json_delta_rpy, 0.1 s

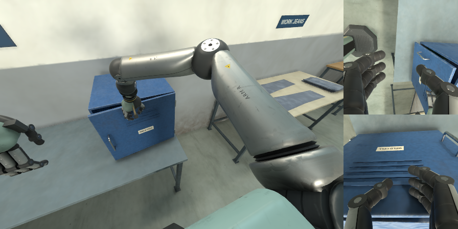R 680 -28 418, 35 0 -94, -10 99 -4, 28, tips 0 -24 145, 23 22 146, 0 22 147, -23 22 147. L 451 265 553, 18 0 -98, 98 0 18, 56, tips 0 38 145, 23 -36 147, 0 -36 147, -23 -36 147. Base. Head -22 42. Camera 133 -30 867, 69 -28 -67, -38 -93 0

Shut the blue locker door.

{"right": {"position": {"x": -0.4, "y": -0.8, "z": 0.0}, "grip": 0.23}}
